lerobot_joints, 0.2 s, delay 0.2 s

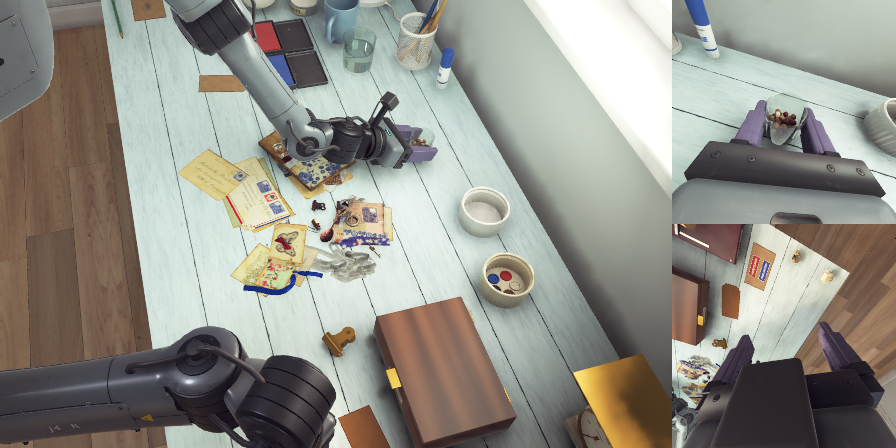R joints 22 -10 -43 81 31 -106 13, 461 46 239, 0 0 -100, 0 -100 0, 94. L joints -18 35 -15 44 40 -14 -98, 200 751 35, 38 82 -42, 91 -42 0, 49. Torso joints 671. Base. Camera 612 -122 1012, -34 49 -80, 78 62 5
{"right_j1.pos": 22.4, "right_j2.pos": -9.6, "right_j3.pos": -43.2, "right_j4.pos": 81.4, "right_j5.pos": 31.4, "right_j6.pos": -106.5, "right_j7.pos": 13.0, "right_grip.pos": 100, "left_j1.pos": -18.2, "left_j2.pos": 34.6, "left_j3.pos": -14.6, "left_j4.pos": 44.0, "left_j5.pos": 40.0, "left_j6.pos": -13.6, "left_j7.pos": -98.4, "left_grip.pos": 52, "t1.pos": 670.7, "forward.pos": 0.0, "left.pos": 0.0, "turn_left.pos": 0.0}

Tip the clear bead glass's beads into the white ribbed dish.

{"right_j1.pos": 22.4, "right_j2.pos": -9.7, "right_j3.pos": -43.2, "right_j4.pos": 81.3, "right_j5.pos": 31.4, "right_j6.pos": -106.5, "right_j7.pos": 13.0, "right_grip.pos": 100, "left_j1.pos": -21.1, "left_j2.pos": 36.2, "left_j3.pos": -13.8, "left_j4.pos": 49.1, "left_j5.pos": 40.2, "left_j6.pos": -16.4, "left_j7.pos": -99.1, "left_grip.pos": 45, "t1.pos": 670.7, "forward.pos": 0.0, "left.pos": -0.1, "turn_left.pos": 0.0}
